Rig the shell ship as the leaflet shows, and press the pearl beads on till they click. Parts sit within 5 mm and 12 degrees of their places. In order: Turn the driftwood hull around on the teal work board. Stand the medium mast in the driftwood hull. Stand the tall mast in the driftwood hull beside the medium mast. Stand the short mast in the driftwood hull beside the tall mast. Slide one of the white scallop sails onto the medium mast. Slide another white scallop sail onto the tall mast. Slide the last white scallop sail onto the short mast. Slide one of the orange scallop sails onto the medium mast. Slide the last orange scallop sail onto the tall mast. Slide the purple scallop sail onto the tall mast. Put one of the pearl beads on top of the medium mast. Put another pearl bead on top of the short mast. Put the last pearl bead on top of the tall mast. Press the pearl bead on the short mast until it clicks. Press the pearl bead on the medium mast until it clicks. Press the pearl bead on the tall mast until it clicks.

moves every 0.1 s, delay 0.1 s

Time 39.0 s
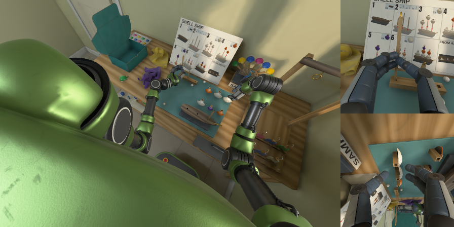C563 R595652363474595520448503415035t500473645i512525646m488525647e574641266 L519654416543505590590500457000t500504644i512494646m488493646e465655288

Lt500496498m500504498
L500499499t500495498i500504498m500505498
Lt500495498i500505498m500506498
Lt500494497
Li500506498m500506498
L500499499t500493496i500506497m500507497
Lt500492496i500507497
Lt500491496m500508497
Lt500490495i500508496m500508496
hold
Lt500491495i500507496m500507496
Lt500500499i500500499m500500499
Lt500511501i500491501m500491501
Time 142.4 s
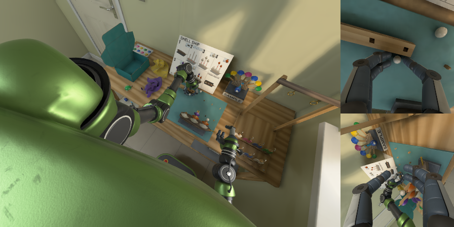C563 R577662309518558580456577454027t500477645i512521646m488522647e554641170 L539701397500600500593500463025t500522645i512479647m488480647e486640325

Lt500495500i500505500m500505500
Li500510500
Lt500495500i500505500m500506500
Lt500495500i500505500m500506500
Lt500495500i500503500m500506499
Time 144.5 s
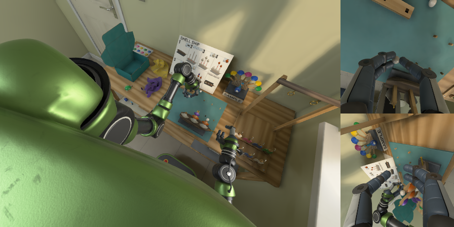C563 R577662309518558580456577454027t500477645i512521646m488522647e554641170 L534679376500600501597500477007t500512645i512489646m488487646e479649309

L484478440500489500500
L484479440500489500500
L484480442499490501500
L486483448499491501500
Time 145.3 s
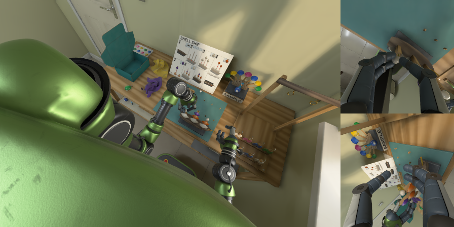C563 R577662309518557580456577454027t500477645i512521646m488522647e554642171 L526668343500600501600500497007t500512645i512489646m488487646e466655282

hold
hold
hold
hold
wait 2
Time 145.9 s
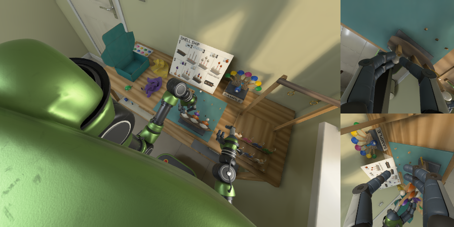C563 R577662309518558580456577454027t500477645i512521646m488522647e554642170 L526669343500600500600500497007t500512645i512489646m488487646e466655282

L499500500
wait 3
L501500500
L503501501
L505501501
L505502501
L503503501
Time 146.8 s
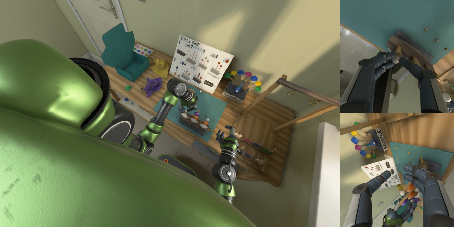C563 R577662309518558580456577454027t500477645i512521646m488522647e554642170 L527669343500600500600500497007t500512645i512489646m488487646e466655282

L501504500
L500504500
L499505499
L499505500
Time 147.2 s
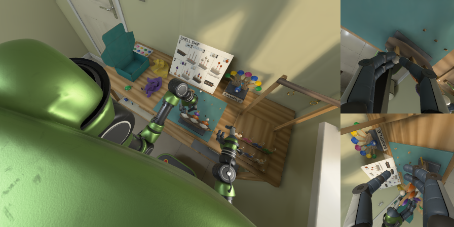C563 R577662309518558580456577454027t500477645i512521646m488522647e554642170 L528671343500600500600500497007t500512645i512489646m488487646e466655282

L499504499
hold
hold
L500500500
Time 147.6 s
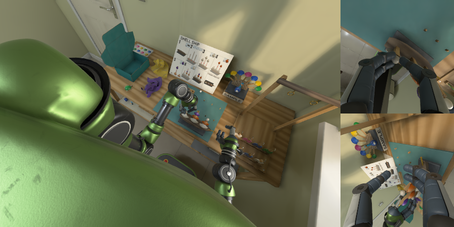C563 R577662309518558580456577454027t500477645i512521646m488522647e554642170 L528672343500600500600500497007t500512645i512489646m488487646e466655281

hold
hold
hold
Lt500496498i500504498m500503499
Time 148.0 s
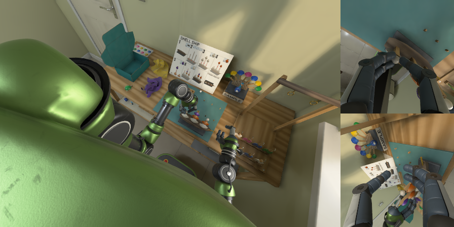C563 R577662309518558580456577454027t500477645i512521646m488522647e554642170 L528672344500600500600500497007t500512645i512489646m488487646e466655282

Lt500499500i500501500m500501500
Lt500501500i500499500m500499500
Lt500502500i500497500m500497500
Lt500504500i500496500m500496500
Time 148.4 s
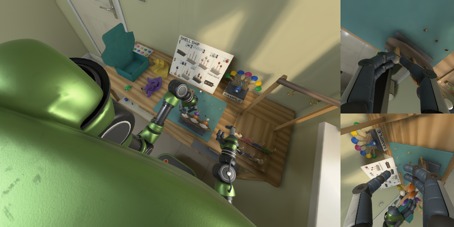C563 R577662309518558580456577454027t500477645i512521646m488522647e554642170 L528672344500600500600500497010t500514645i512488646m488486647e466655282

L499500499m500496500
Lt500503500i500497500m500498500
Lt500502500i500497500
L500496500t500505500i500495500m500496500
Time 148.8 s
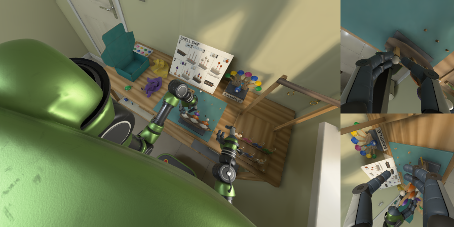C563 R577662309518558580456577454027t500477645i512521646m488522647e554642170 L528672343500600500600500497017t500517645i512484646m488482647e466655281

L500488500
L503481505501499500500m500497500
L509481515501497500500i500498500
L516488528500494500500
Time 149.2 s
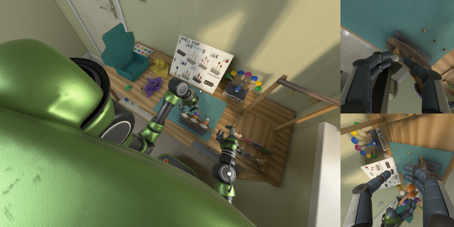C563 R577662309518557580456577454027t500477645i512521646m488522647e554642170 L529668344500600500600500498026t500522645i512480646m488479647e467655283

L523500540500490500500
L527511548500488500500
L529519550500487499500
L529524550500488499500
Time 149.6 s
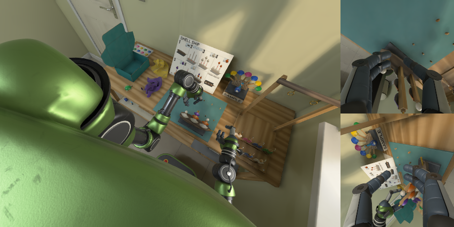C563 R577662309518558580456577454027t500477645i512521646m488522647e554642170 L536669358499600500600501509026t500522645i512479646m488479647e474654293

L528526550501488499500
L528527550501487500500
L528527550501487500500
L529527550501487500500
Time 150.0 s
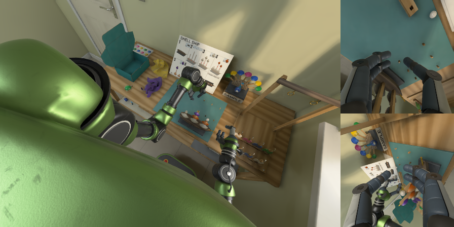C563 R577662309518558580456577454027t500477645i512521646m488522647e554642170 L546678376499600499597501524026t500522645i512479646m488479647e481650304

L529527550501488499500
L529526549501488499500
L527525547501488499500
L524522542502489500500
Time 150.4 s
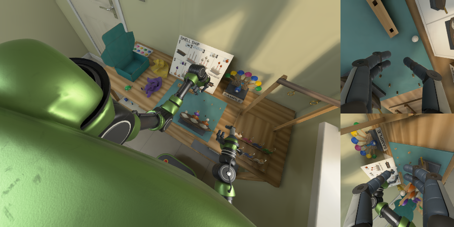C563 R577662309518558580456577454027t500477645i512521646m488522647e554641170 L556687394500600499592501538026t500522645i512479646m488479647e489644316

L518517532502491500500
L512511521
L506506510501497499500
hold
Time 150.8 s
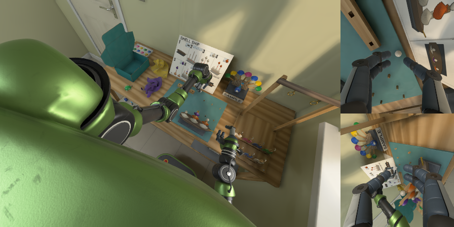C563 R577662309518558580456577454027t500477645i512521646m488522647e554641170 L562693404499600500588501547026t500522645i512479646m488479647e496636325

hold
hold
L499507499i500501500m500501500
L498514499t500498500m500502500
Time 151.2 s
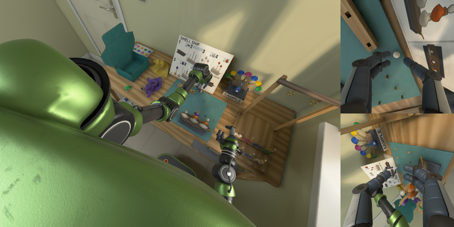C563 R577662309518558580456577454027t500477645i512521646m488522647e554641170 L562694405500600500588500548026t500522645i512479646m488479647e497635326

L498519499t500500501m500501500
L498517499t500498500i500501500m500502500
L499511499t500501500m500499500
hold
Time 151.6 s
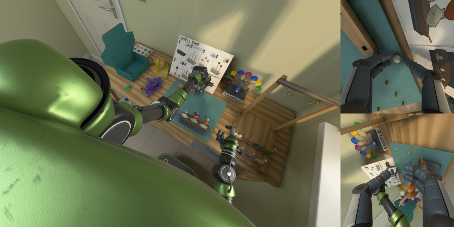C563 R577662309518558580456577454027t500477645i512521646m488522647e554641170 L562700405500600500588500548024t500521645i512480646m488480647e497635326

Lt500501500m500499500
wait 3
L499500498t500496500i500503500m500504500
Lt500490500i500509500m500505500
Lt500496500i500504500
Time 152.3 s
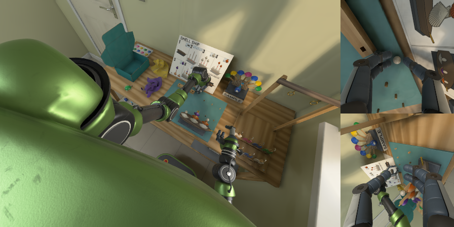C563 R577662309518558580456577454027t500477645i512521646m488522647e554641170 L562701405500600500588500548022t500520645i512481646m488480647e497635326

Lt500495500i500504500m500505500
Lt500496500i500504500m500505500
Lm500505500
L500500499t500497499i500502500m500503499
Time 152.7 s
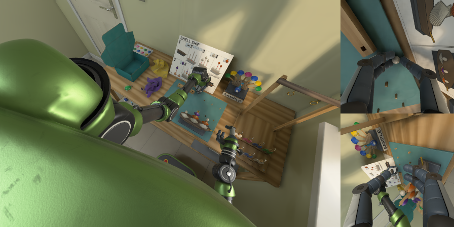C563 R577662309518558580456577454027t500477645i512521646m488522647e554641170 L562700405500600500588500548011t500514646i512487646m488485647e497635326

Lt500495498i500503499m500506498
Lt500492496i500505498m500507497
hold
Lt500493497i500506498m500507498
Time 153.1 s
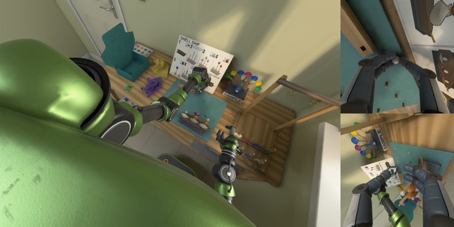C563 R577662309518558580456577454027t500477645i512521646m488522647e554641170 L562701405500600500588500548007t500512645i512488646m488486646e497635326

hold
hold
L499490499m500507498
L498480497
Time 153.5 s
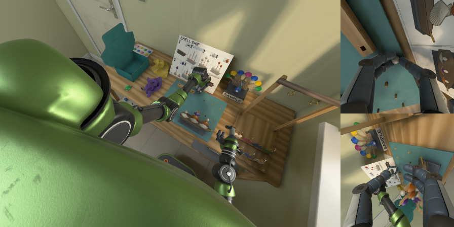C563 R577662309518558580456577454027t500477645i512521646m488522647e554641170 L562701405500600500588500548007t500511644i512489646m488486647e497635326

L496469489500502500500
L493465478500503500500
L489462465500505500500
L485461455500506500500
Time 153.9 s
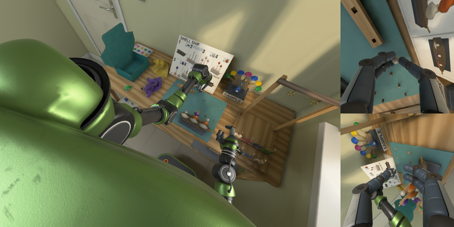C563 R577662309518558580456577454027t500477645i512521646m488522647e554641170 L560691400500600500589500546007t500511644i512489646m488486647e495638323

L483460449500507500500
L483460447500508500500
L483460446499508501500
L483460446499508501500
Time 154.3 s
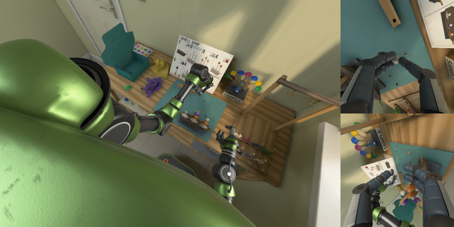C563 R577662309518558580456577454027t500477645i512521646m488522647e554641170 L556677383501600501593499538007t500511644i512489646m488486647e489645312

L482460447499508501500
L483461447499508500500
L483461447499508500500
L483461446499508500500
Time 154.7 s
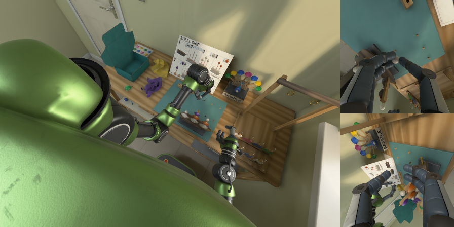C563 R577662309518558580456577454027t500477645i512521646m488522647e554641170 L550663365500600501596499529007t500511644i512489646m488486647e484650303

L483461446499508501500
L483463446499507501500
L483470446499507501500
L483479448499507500500
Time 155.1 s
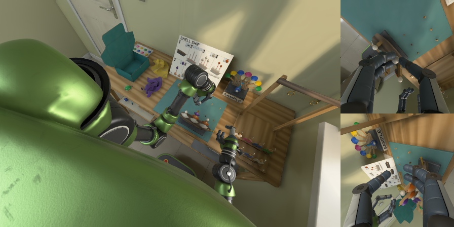C563 R577662309518558580456577454027t500477645i512521646m488522647e554641170 L545650346500600501598500520007t500511644i512489646m488486647e482652297

L487491460499505500500t500495498i500506497m500508497
L491501475
L496505488
hold
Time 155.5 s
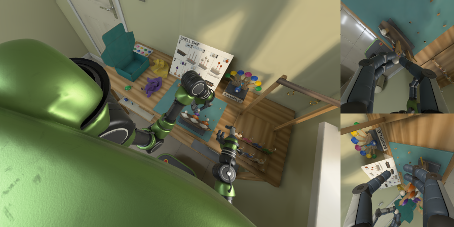C563 R577662309518557580456577454027t500477645i512521646m488522647e554642171 L541647333500600501599500515006t500512644i512490645m488487647e478653292

hold
hold
hold
L499499500500501500500
L501500502
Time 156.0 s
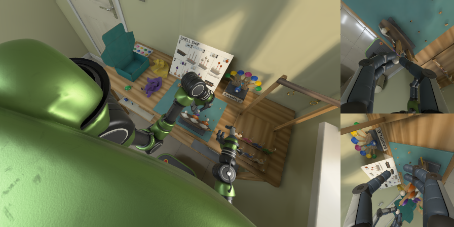C563 R577662309518558580456577454027t500477645i512521646m488522647e554642170 L541648333500600500599500515006t500512644i512490645m488487647e477654291

L502501503
L504501504
L504501505
L503502504
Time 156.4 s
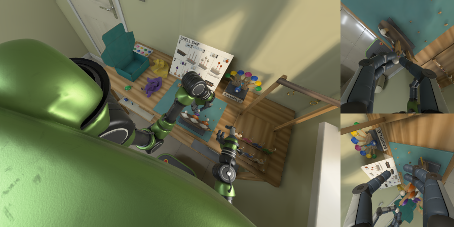C563 R577662309518558580456577454027t500477645i512521646m488522647e554642170 L542648334500600500599500514006t500512644i512490645m488487647e478653291

L501503502
L500504500
L499505499
L499505499i500504499
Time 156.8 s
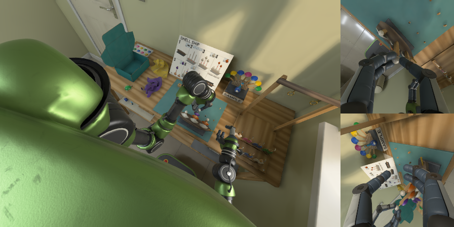C563 R577662309518558580456577454027t500477645i512521646m488522647e554642170 L543650335500600500599500514006t500512644i512490645m488487647e478653291

L499505499
hold
hold
hold
